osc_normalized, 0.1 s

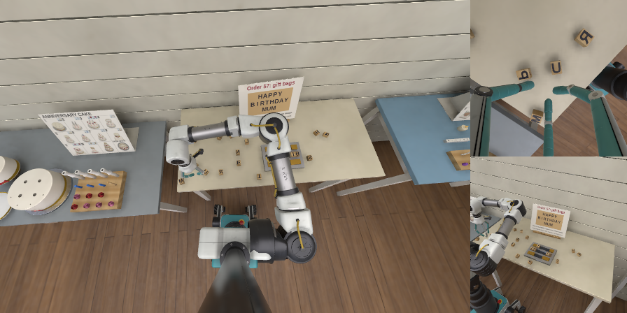R 347 216 72, 2 1 -100, -97 -23 -2, 33, tips 0 -37 199, 13 8 199, -13 7 200. Base. Camera 115 -3 921, 36 1 -93, 1 -100 0

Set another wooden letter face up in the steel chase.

[-0.066, 0.111, -0.039, 0.003, -0.014, 0.075, 0.63, 0.000, 0.000, 0.000, 0.000, 0.000, 0.000, 0.000, 0.000, 0.000, 0.000, 0.000, 0.000]
